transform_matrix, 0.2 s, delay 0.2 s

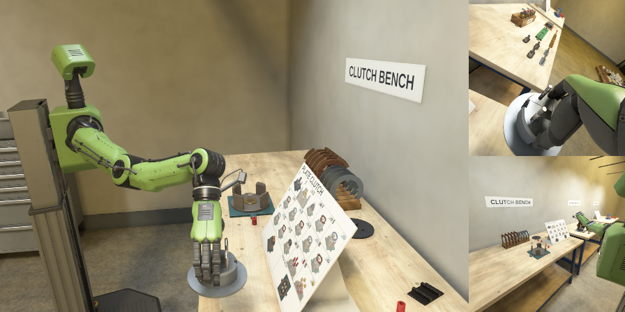R 338 -808 186, 2 1 -100, -39 -92 -1, 74, tips 14 6 125, 21 93 127, 4 98 125, -12 94 122. Base. Camera 177 -1426 646, 32 89 -32, 94 -35 -5
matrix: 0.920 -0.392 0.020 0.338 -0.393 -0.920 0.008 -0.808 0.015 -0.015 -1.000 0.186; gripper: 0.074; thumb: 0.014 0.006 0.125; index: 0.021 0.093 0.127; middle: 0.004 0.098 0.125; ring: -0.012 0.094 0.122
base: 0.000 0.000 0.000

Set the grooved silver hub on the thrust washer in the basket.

matrix: 0.920 -0.392 0.017 0.342 -0.392 -0.920 0.004 -0.805 0.014 -0.011 -1.000 0.190; gripper: 0.060; thumb: 0.016 0.049 0.116; index: 0.020 0.073 0.128; middle: 0.005 0.078 0.124
base: 0.000 0.000 0.004
